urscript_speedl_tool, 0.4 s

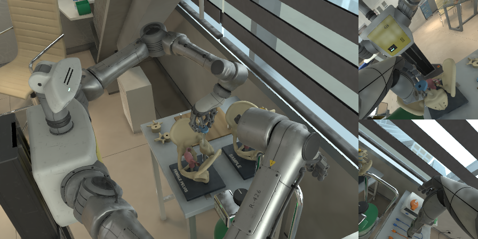R 219 653 553, 0 100 0, 93 0 37, 104, tips 9 -10 133, 25 112 135, 7 113 135, -11 113 131. L 31 861 994, -2 100 -2, 93 3 37, 28, tips 15 -27 134, 26 -71 136, 6 -72 135, -11 -47 60. Base. Camera 1117, -4 64 77, 100 7 0

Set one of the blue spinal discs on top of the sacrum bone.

speedl(in_tool([0.000, 0.000, 0.000, 0.00, 0.00, 0.00]), a=5) # right
rq_move(0) # right
set_thumb([0.000, 0.000, 0.000]) # right
set_index([0.000, 0.000, 0.000]) # right
set_middle([0.000, 0.000, 0.000]) # right
set_ring([0.000, 0.000, 0.000]) # right
speedl(in_tool([-0.001, 0.001, 0.056, 0.00, 0.00, 0.00]), a=5) # left
rq_move(223) # left
set_thumb([0.000, 0.000, 0.000]) # left
set_index([0.000, 0.000, 0.000]) # left
set_middle([0.000, 0.000, 0.000]) # left
set_ring([0.000, 0.000, 0.000]) # left
set_base([0.000, 0.000, 0.000])
